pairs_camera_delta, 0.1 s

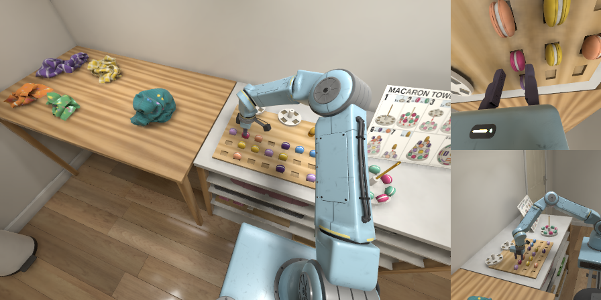R 90 -79 853, 1 58 82, -33 77 -54, 36. Base. Camera 711, 0 -57 -82

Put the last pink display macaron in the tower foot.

position x=+1 y=+11 z=+18 | base forward=+0 left=+0 turn_left=+0.0
